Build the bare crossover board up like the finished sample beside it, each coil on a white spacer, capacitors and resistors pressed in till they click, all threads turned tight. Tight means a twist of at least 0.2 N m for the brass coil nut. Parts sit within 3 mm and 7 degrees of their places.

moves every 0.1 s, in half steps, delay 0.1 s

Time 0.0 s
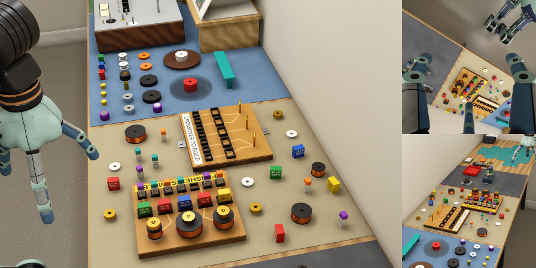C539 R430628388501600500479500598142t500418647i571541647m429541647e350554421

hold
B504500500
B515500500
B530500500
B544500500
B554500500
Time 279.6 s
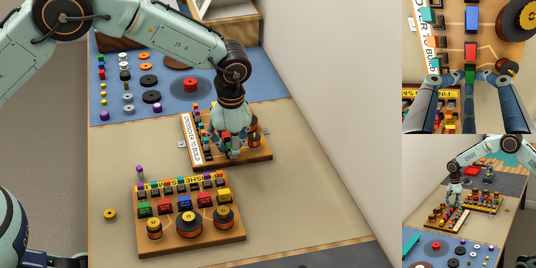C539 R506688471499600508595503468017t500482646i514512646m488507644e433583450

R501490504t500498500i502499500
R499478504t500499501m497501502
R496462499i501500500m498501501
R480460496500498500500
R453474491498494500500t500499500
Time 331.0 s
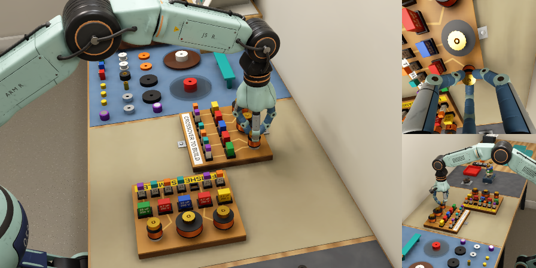C539 R522683480500600501582500443017t500484646i515506646m485510646e441597456

hold
hold
hold
hold
R498500498500508500500i466491477m529478476
R498500498500518500500
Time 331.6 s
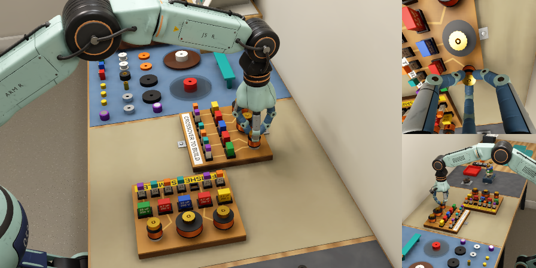C539 R522683480500600501584500446017t500484645i514507646m484509646e441597456

R500500498500522500500
R500500500500524502500
R498500500500524502500
R498500500500522500500
R498500500500518500500i465492477m529477476
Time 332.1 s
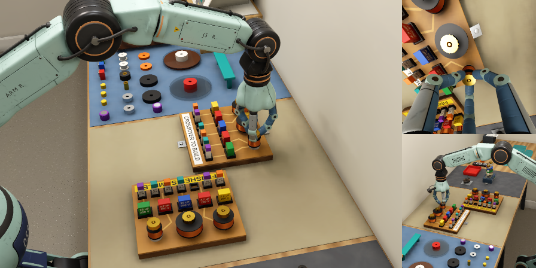C539 R522683480500600501571501430017t500484645i514507646m485510646e441598456

R500500500500512500500
R500500498500508500500
R498500498500508500500
R498500500500510500500t501522487i465493477m528476476
R498500500500510500500
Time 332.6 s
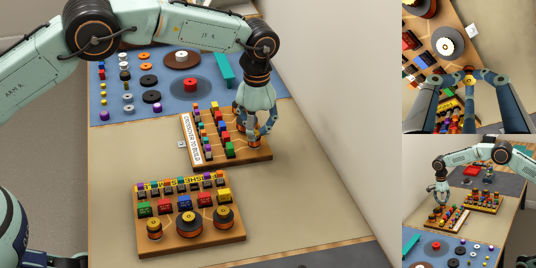C539 R522683480500600501564500423017t500484645i514507646m485510646e441598456

R498500500500508500500
R498500498500508500500
R500500500500498500500
Rt501522487i464494476m528475475
hold
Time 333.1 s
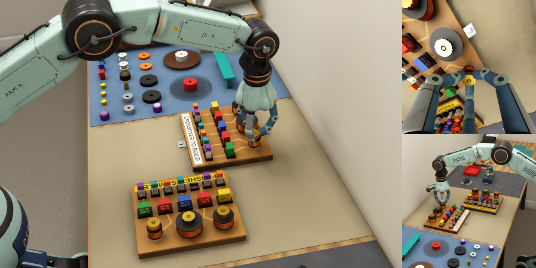C539 R522683480501600500562500422017t500484645i514507646m484510646e441597457

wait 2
Rt500514493i478493487m520485487
Rt500502499i496499499m504497499
Rt500498500i501501500m499501500
Rt500496500i502503500m497501500
Rt500492500i506505500m493503500
Rt500480500i518512499m482509499
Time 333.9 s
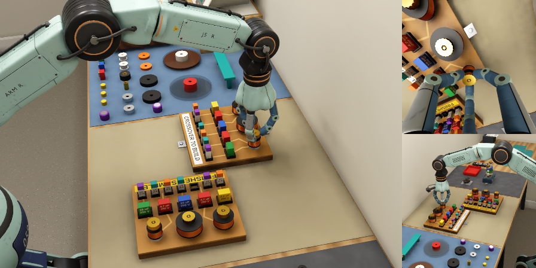C539 R522683480500600500562500422023t500481646i517508646m482512647e441597457

Rt500483501i517510500m486507500
Ri511506501
hold
hold
R500496500
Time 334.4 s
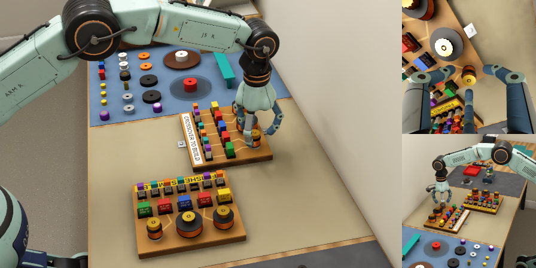C539 R522683480500600501562500421060t500462647i533519647m467519647e441598457

R500488500i499500500
R500476500
R500460500
R498442502
R495426505
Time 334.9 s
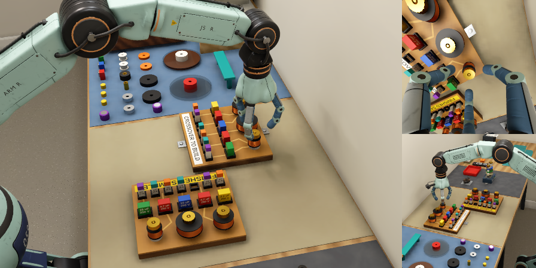C539 R522676480501600501562500421060t500462647i533519647m467519647e440596456

R491414506
R486408512
R478414518
R466428528
R457452535
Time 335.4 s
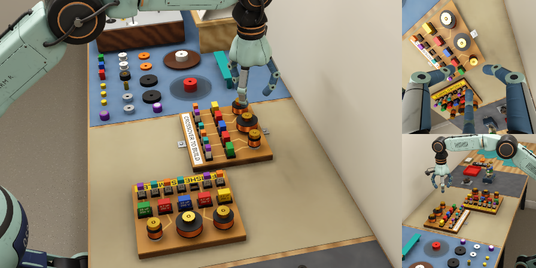C539 R517653483501600501562500421060t500462647i533519647m467519647e435589456

R454478538
R454494538500500502500
R462500532
R471500523
R481500517
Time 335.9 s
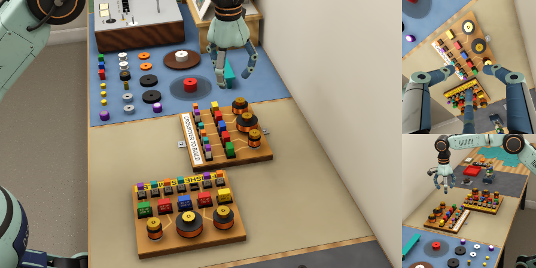C539 R506649493500600500562500421060t500462647i533519647m467519647e427580459

R488500510
hold
R498500502
hold
R500500500
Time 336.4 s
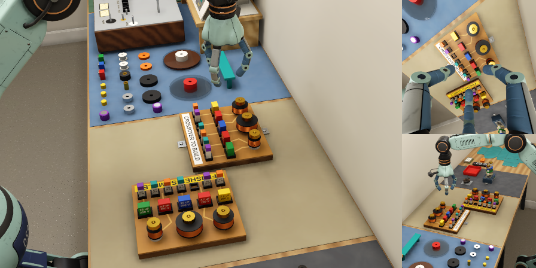C539 R504649495500600500562500421060t500462647i533519647m467519647e425578459

hold
hold
hold
hold
hold
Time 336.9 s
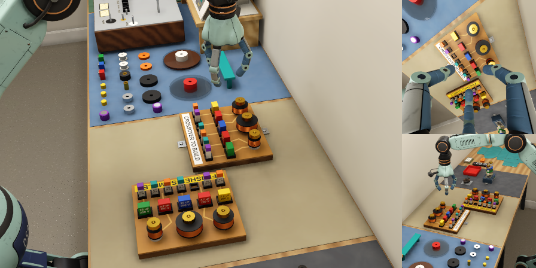C539 R504649495500600500562500421060t500462647i533519647m467519647e425578459

done
